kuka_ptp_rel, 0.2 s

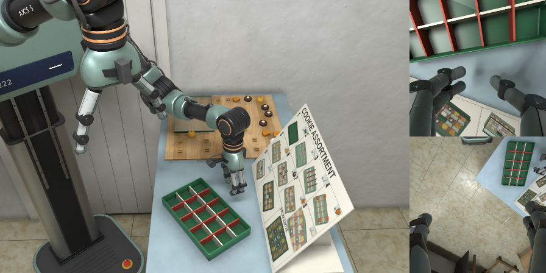R joints 110 -21 5 8 -114 -67, 623 -10 1379, 0 0 -100, 0 100 0, 126, tips 0 -75 146, 12 74 147, -12 74 147. L joints 24 17 80 17 -101 -22, 548 352 922, 5 -2 -100, -94 33 -5, 33, tips 0 26 145, 12 -24 147, -12 -25 146. Torso joints 831. Base. Camera 1073 -225 1741, -58 52 -63, 67 75 0

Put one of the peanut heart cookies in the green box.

R: PTP_REL {A1 -0.26, A2 -0.01, A3 0.44, A4 -0.08, A5 -0.20, A6 0.03}
L: PTP_REL {A1 -3.39, A2 7.20, A3 1.70, A4 7.43, A5 0.74, A6 -5.35}
L: GRIP(33.7)
